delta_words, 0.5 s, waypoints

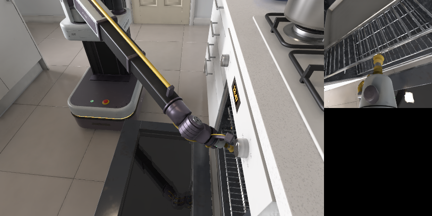R 240 633 399, 82 56 -9, -26 22 -94, 40. Camera 623, -2 72 70, 100 3 0

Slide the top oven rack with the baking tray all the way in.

R right 13 down 1 near 2 tipright 1
